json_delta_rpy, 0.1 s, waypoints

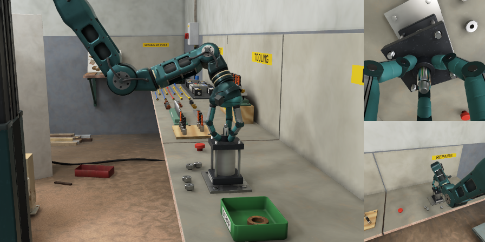R 541 -123 144, 0 0 -100, -52 85 0, 23, tips 0 -20 152, 17 10 152, -17 10 152. Base. Camera 192 -1298 433, 18 96 -20, 98 -18 -1

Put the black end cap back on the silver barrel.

{"arm": {"position": {"x": 0.1, "y": 0.3, "z": -3.4}, "rotation": {"roll": 0.0, "pitch": -0.1, "yaw": 0.0}, "grip": 0.05, "thumb": {"thumb_x": 0.0, "thumb_y": 27.4, "thumb_z": -16.7}, "index": {"index_x": -35.0, "index_y": -18.5, "index_z": -27.0}, "middle": {"middle_x": 35.0, "middle_y": -19.0, "middle_z": -27.0}}, "base": {"forward": -0.1, "left": 0.0, "turn_left": 0.0}}
